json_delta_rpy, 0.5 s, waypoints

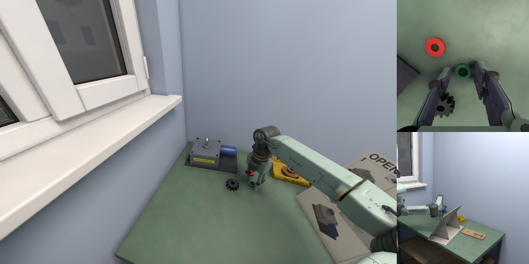R 715 -84 24, -1 0 -100, -62 -78 0, 43. Base. Camera 242 27 538, 82 26 -51, 30 -95 0

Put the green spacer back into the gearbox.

{"arm": {"position": {"x": 0.3, "y": 0.0, "z": -3.0}, "rotation": {"roll": -0.3, "pitch": -0.9, "yaw": 0.0}, "grip": 0.03}, "base": {"forward": -0.6, "left": -0.2, "turn_left": 0.0}}
